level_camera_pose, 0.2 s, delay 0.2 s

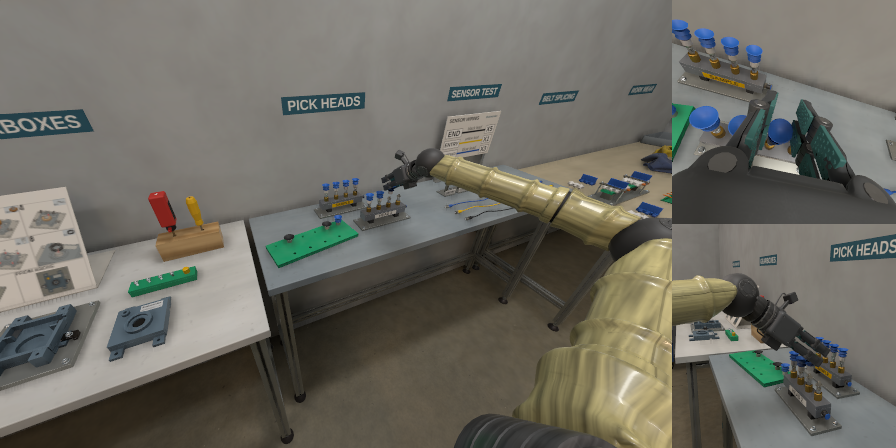R 208 405 900, -32 60 73, 92 0 40, 28. Camera 1426, 0 55 83, 100 1 0
R552601475468560573592500540028

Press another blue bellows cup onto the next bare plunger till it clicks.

R552603475468560573592500540000
